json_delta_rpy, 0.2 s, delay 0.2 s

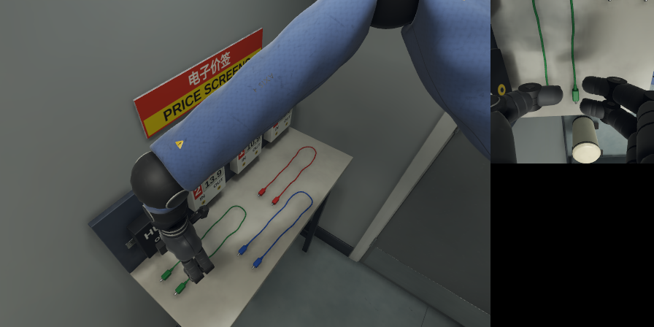R 729 -33 910, 0 0 -100, -100 3 0, 21, tips 0 -23 159, 15 21 160, -15 21 160. Camera 428 76 1597, 46 -48 -75, -73 -69 0

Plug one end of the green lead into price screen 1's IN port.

{"arm": {"position": {"x": 1.2, "y": 0.4, "z": -4.3}, "rotation": {"roll": 0.0, "pitch": 0.1, "yaw": 0.9}}}
